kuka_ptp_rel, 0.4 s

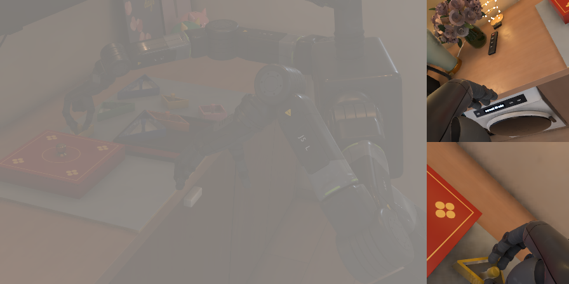R joints 98 31 -97 58 -113 55 -133, 731 -259 52, 0 0 -100, 98 -17 0, 18, tips 15 31 124, 24 64 125, 6 64 125, -10 40 65, -21 39 59. L joints 0 77 56 136 90 -103 35, 326 377 242, 0 0 -100, -100 0 0, 96, tips 15 12 123, 21 -106 124, 4 -106 125, -13 -107 122, -28 -104 102. Torso joints 182. Base. Camera 281 1496 837, 4 -91 -42, -100 -6 4

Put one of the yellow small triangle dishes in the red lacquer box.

R: PTP_REL {A1 -0.04, A2 0.05, A3 -0.04, A4 0.17, A5 -0.10, A6 -0.02, A7 0.17}
R: GRIP(13.5)
R: SET_thumb({thumb_x -0.1, thumb_y 4.8, thumb_z -0.1})
R: SET_index({index_x 0.7, index_y -4.2, index_z 0.6})
R: SET_middle({middle_x 0.0, middle_y -3.9, middle_z -0.1})
